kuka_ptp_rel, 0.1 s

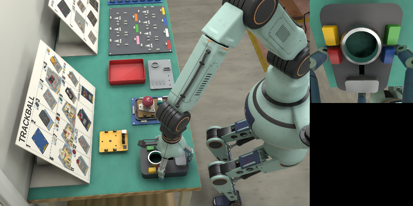R joints -37 28 108 -11 37 158, 354 284 24, -1 -1 -100, -40 -92 1, 114, tips 0 -65 148, 58 32 147, -54 33 148. Torso joints 189. Base. Camera 385 809 972, 3 -63 -78, -100 -5 1

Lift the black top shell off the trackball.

PTP_REL {A1 0.00, A2 0.07, A3 -0.09, A4 0.01, A5 0.05, A6 -0.01}
GRIP(99.1)
SET_thumb({thumb_x 0.0, thumb_y -13.0, thumb_z 0.0})
SET_index({index_x 20.0, index_y 12.0, index_z 2.0})
SET_middle({middle_x -19.0, middle_y 9.0, middle_z 3.0})
